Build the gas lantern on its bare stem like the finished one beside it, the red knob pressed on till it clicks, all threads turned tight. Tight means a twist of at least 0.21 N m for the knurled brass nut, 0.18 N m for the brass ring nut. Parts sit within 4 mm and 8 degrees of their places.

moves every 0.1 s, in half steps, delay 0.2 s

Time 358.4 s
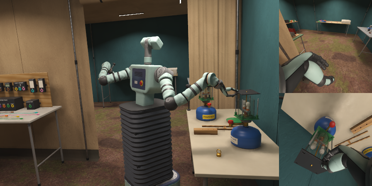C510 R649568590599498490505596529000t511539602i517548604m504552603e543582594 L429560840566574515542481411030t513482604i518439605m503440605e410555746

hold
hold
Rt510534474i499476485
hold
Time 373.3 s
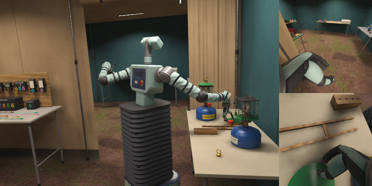C510 R678647683562577514425564484030t513518604i517561605m504561605e608585647 L430560841566574515542481411030t513482604i518439605m503440605e410555746

R503514500
R503512500
R505510504499500498500
R509504506
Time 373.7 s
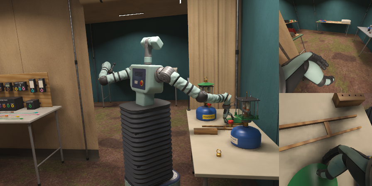C510 R679650683562577514425564484030t513518604i517561605m504561605e608586649 L430560841566574515542481411030t513482604i518439605m503440605e410555746

R510500508500500497500
R513500508501500494500m500502500
R512500506501500492500
R508498504504500485500m500503500
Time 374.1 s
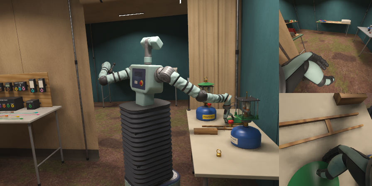C510 R681651685564575514426566483029t513518604i517561605m504559605e609585652 L429560841566574515542481411030t513482604i518439605m503440605e410555746

R501496502506500477500
R500496500507500471500m499503501
R498494501508500470500m499503501
R497490500508492470500
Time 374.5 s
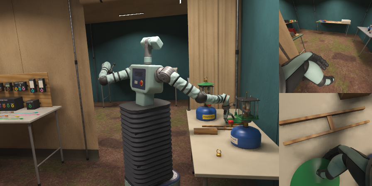C510 R682650686575564517437577486030t512518604i517561605m504560604e605588646 L429560841566574515542481411030t513482604i518439605m503440605e410555746

R497488500508482470500m500503501
R496488498511476470500
R496488498511476473500m500499500e469512458
R498488497508478480500
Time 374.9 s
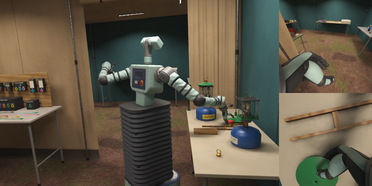C510 R682647686584545530457589486031t512518604i517561605m503563606e599591635 L430560841566574515542481411030t513482604i518439605m503440605e410555746

R500490497504482488500m500498499
R502494499501488494500
R500496500502494499500
hold
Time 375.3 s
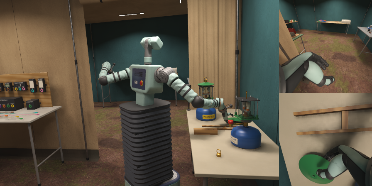C510 R681645686584535543469594484030t512518604i517561605m503561605e596591630 L429560840566574515542481411030t513482604i518439605m503440605e410555746

R500498500
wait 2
Rt500504500i500496500m500496500
hold
Rt500504500i500496500m500496500
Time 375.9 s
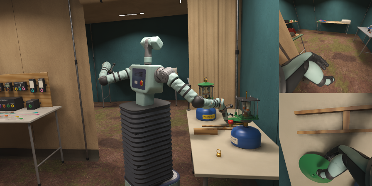C510 R681645686583535543469594484030t512518604i517561605m503561605e596591630 L429560840566574515542481411030t513482604i518439605m503440605e410555746

Rt500504500i500495500m500496500
Ri500495500m500495500
Rt500503500i500495500
Rt500503500i500495500m500495500
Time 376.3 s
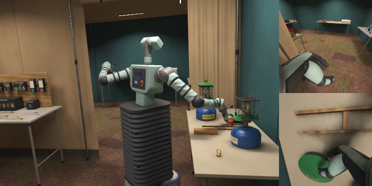C510 R681645686583535543469594484020t513523604i517556605m503556605e596591630 L429560840566574515542481411030t513482604i518439605m503440605e410555746

Rt500503500i500495500m500495500
Rt500503500i500494500m500495500
Rt500504500i500494500m500495500
Ri500494500m500495500
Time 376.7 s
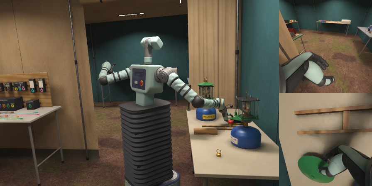C510 R681645686583535543469594484012t513526604i517550606m503550605e596591630 L429560840566574515542481411030t513482604i518439605m503440605e410555746

Rt500504500i500494499m500494500
Rt500504500i500495499m500495499
Rt500504500i500498499
R500496500t501508497i499493497m501497498
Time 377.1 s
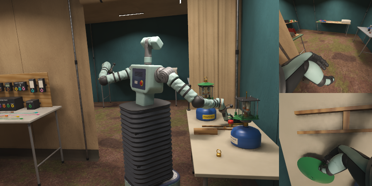C510 R681645686583535543469594484002t513530604i518544606m503545606e596591630 L429560840566574515542481411030t513482604i518439605m503440605e410555746

R500492500t503525488i498482491m501491495
R500486500t506538475i497472483m501486491
R500478500t507539471i497470480m501484490
R498468497t507539472i496470480m501483490
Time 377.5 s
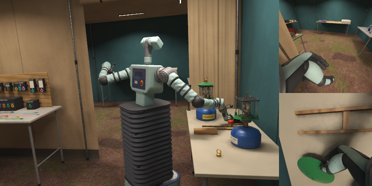C510 R682644686583535543469594484000t513533604i518543605m503544605e596590630 L430560840566574515542481411030t513482604i518439605m503440605e410555746

R499456491i496469480
R500444478500506497500
R496430459504516492500
R495424440506526488500e476482448
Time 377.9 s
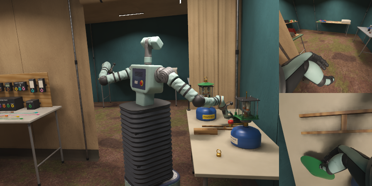C510 R681637685584535543469594484000t513533604i518542605m504543605e597587625 L430560840566574515542481411030t513482604i518439605m503440605e410555746

R495424423506534484500e469484448
R497426412505538482500e467484450
R496430407505542482500e467486457
R500434405503544481500e469492466
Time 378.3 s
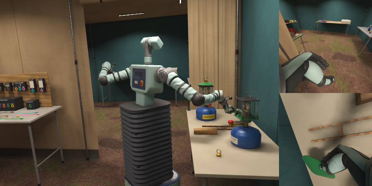C510 R681621670594525525476597494000t513533604i518541605m504542605e591583614 L429560840566574515542481411030t513482604i518439605m503440605e410555746

R505432406500544478500
R509432408497546478500
R515434409497548478500
R519434409497548478500e501504504
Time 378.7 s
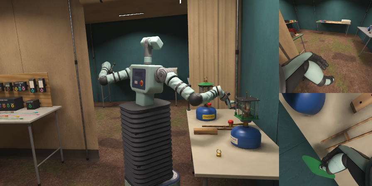C510 R681606648599511493489599501000t513532604i518541605m504542605e586580607 L429560840566574515542481411030t513482604i518439605m503440605e410555746

R522432409492550479500
R522428412491550480500
R517426413491548480500
R511422414487546482500
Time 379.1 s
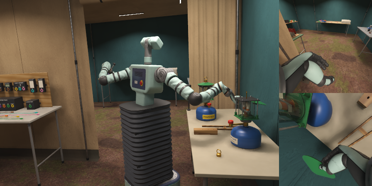C510 R685591627591495459505600498000t513532604i518541605m504542605e588580609 L429560840566574515542481411030t513482604i518439605m503440605e410555746

R506418418487544485500
R500416420487544485500
R495416423486542488500
R495422433488536489500t507540471i496471480m501486491
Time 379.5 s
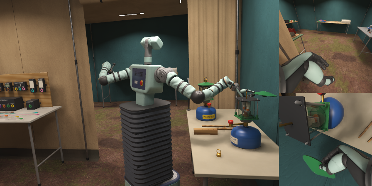C510 R687573607571480432515598486000t513532604i518541605m504542605e593576611 L430560840566574515542481411030t513482604i518439605m503440605e410555746

R496436445490526492500
R497452458492518496500
R496468473495512496500
R498482487496506498500
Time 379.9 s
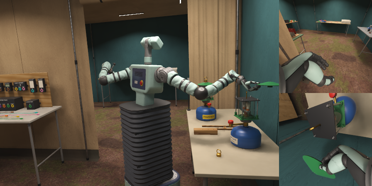C510 R685558593552470420516595475000t513532604i518541605m503542605e598570612 L430560840566574515542481411030t513482604i518439605m503440605e410555746

R499492496
hold
hold
hold
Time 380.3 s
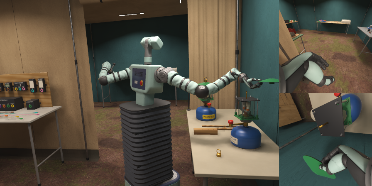C510 R685555590548468418516595472000t513532604i518541605m503542605e598569612 L430560840566574515542481411030t513482604i518439605m503440605e410555746

hold
R500496503
hold
R498496504
hold
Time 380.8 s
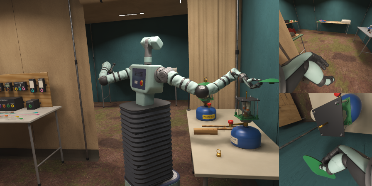C510 R685555590548468418516595472000t513532604i518541605m503542605e598569612 L430560840566574515542481411030t513482604i518439605m503440605e410555746

hold
R500496500499502498500
B501503497
B505511490
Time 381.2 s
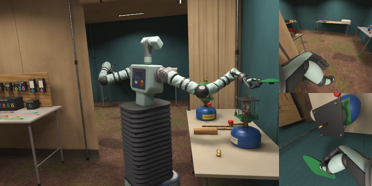C510 R685555590548468418516595472000t513532604i518541605m503542605e599569612 L430560840566574515542481411030t513482604i518439605m503440605e410555746

B510523480
B514534471
R498488518 B518544462
B522551456
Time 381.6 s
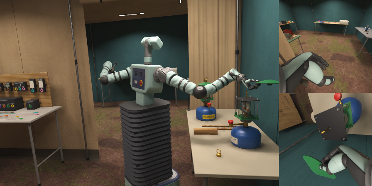C510 R677556589543468415515595471000t513532604i518541605m503542605e592570617 L436559853566574512536482409030t513482604i518439605m503440605e411555762

B524555452
B525556451
B524554452
B522550456
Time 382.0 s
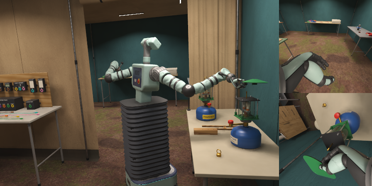C510 R656554593530467410511594469000t513532604i518541605m503542605e577569632 L456560889567574501523481405030t513482604i518439605m503440605e418555800

Rt507541470m502487492 B519544462
B515535469
B510524478
B505512489
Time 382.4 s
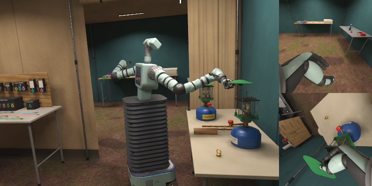C510 R640554598519467408507594467000t513532604i518541605m503542605e565569645 L477560916567574493511480403030t513482604i518439605m503440605e429555831

hold
hold
hold
hold
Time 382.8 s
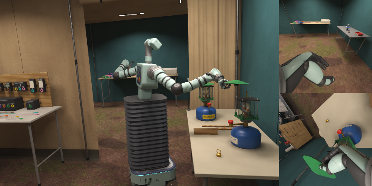C510 R638555597517468407506595468000t513532604i518541605m503542605e564569647 L481559918567574492509481402030t513482604i518439605m503440605e431555836

hold
R518492512499500498500
R538496510502500496500
R560500512505500494500
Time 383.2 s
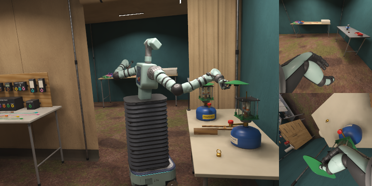C510 R639555598517467407507594468000t513532604i518541605m503542605e565569648 L481560919567574492509481402030t513482604i518439605m503440605e431555836

R572506516505500494500
R561518518504500495500
R543528516504500495500
R521526510
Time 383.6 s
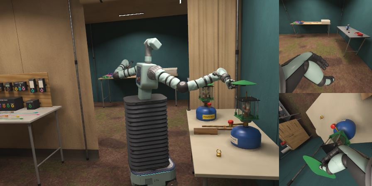C510 R653557601515470406510595472000t513532604i518541605m503542605e578566655 L481559918567574492509481402030t513482604i518439605m503440605e431555836

R505518504
R497508500
hold
hold
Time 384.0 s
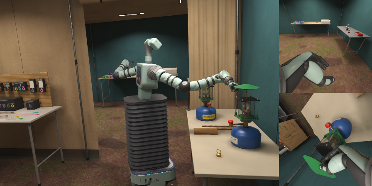C510 R656562602515471405511595473000t513532604i518541605m503542605e580567657 L481560919567574492509481402030t513482604i518439605m503440605e431555836

hold
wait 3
R497494500
hold
hold
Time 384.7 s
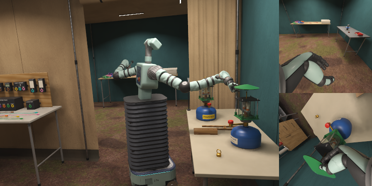C510 R656562602515471405512596473000t513532604i518541605m503542605e580567657 L481560919567574492509481402030t513482604i518439605m503440605e431555836

hold
R500498500
R502502499
R500506497m501488493
